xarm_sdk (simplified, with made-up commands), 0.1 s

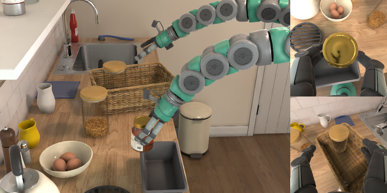R 850 -329 254, 81 -13 -58, -16 -99 0, 119, tips 0 -69 146, 12 67 146, -12 67 147. L 799 132 158, 58 -3 -82, -5 -100 0, 60, tips 0 42 145, 12 -35 146, -12 -36 147. Camera 717 1039 745, 8 -89 -45, -100 -9 0
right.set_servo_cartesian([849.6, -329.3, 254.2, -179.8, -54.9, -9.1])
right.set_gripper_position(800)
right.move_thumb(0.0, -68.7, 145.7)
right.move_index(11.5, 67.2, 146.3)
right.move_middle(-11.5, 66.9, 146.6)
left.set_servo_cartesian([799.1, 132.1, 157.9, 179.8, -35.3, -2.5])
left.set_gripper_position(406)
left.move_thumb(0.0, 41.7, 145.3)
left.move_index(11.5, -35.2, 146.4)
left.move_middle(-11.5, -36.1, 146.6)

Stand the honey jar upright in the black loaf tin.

right.set_servo_cartesian([849.4, -329.2, 254.3, -179.9, -54.9, -9.1])
right.move_thumb(0.0, -68.6, 145.7)
right.move_index(11.5, 67.5, 146.2)
right.move_middle(-11.5, 67.0, 146.5)
left.set_servo_cartesian([757.2, 152.8, 155.8, 179.9, -34.8, -2.6])
left.set_gripper_position(305)
left.move_thumb(0.0, -1.0, 130.5)
left.move_index(11.5, 0.4, 135.4)
left.move_middle(-11.5, -0.6, 136.2)
